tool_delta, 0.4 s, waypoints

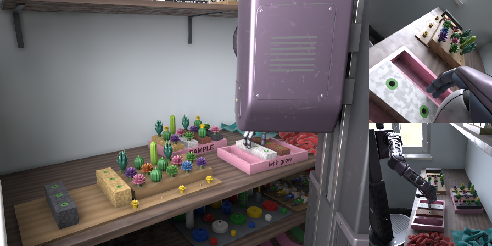R 265 382 1103, -3 100 3, -89 -1 -45, 57, tips 13 4 105, 20 74 106, 5 74 105, -8 34 50, -18 34 46. Base. Camera 1227, -1 26 97, 100 2 0

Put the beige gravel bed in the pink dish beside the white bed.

R500547449500500499498t500501500i500499500m500499500r500500503l501499503 B500500500
